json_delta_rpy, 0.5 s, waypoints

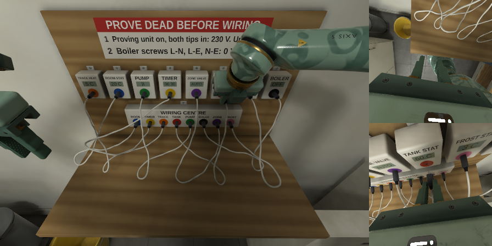R 571 -129 341, 56 1 -83, 2 -100 0, 13. L 346 285 366, 13 -4 -99, -9 -100 2, 30. Base. Head 0 39. Camera 150 0 592, 78 0 -63, 0 -100 0

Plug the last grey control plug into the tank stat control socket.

{"right": {"position": {"x": 17.6, "y": -0.1, "z": -0.3}, "rotation": {"roll": 0.0, "pitch": 0.0, "yaw": 0.5}, "grip": 0.00}, "left": {"position": {"x": -0.3, "y": 0.2, "z": 0.0}}, "head": {"pan": 0.1, "tilt": -0.1}}
